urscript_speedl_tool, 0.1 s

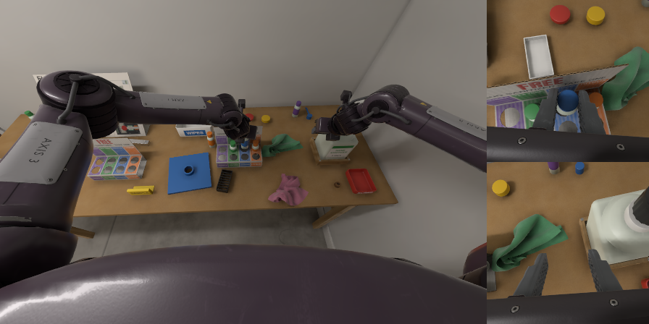R 301 507 460, 4 84 54, 100 1 -9, 50. L 6 563 499, 13 80 58, 98 0 -22, 24. Base. Head 0 57. Camera 720, 0 84 54, 100 0 0

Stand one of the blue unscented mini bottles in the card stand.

speedl(in_tool([-0.001, -0.011, -0.001, 0.00, 0.00, 0.00]), a=5) # right
rq_move(140) # right
speedl(in_tool([-0.004, -0.021, -0.003, 0.00, 0.00, 0.00]), a=5) # left
rq_move(211) # left
set_base([0.000, 0.000, 0.00])
set_head([0.00, 0.00])
